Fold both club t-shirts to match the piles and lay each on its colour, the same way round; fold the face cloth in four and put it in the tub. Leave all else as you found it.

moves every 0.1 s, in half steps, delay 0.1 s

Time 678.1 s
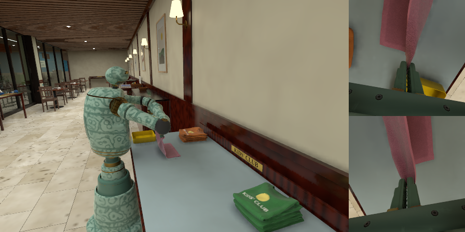C513 R475624603513599504595486529004e482582531 L457623662513599504405514471004e425575728

R471528492498500507500 L471528492498500507500
R475524494498500507500 L474524492498500507500
R481520495499500506500 L480520493498500507500
R488510497 L489512496
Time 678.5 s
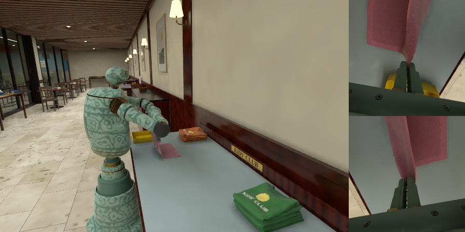C513 R469630601509600502595491529004e480586530 L451629660509600503405509470004e424580728

hold
hold
R500500500
hold
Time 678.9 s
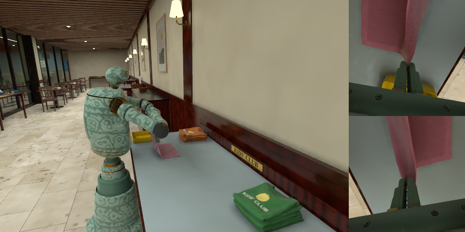C513 R467632601507600502595492529004e480587530 L449631659507600502405507470004e423581728

hold
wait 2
R508500501498500504500 L508498504500500503500
R519500505498500507500 L517500509498500507500
R527502509497500510500 L525502513497502510500
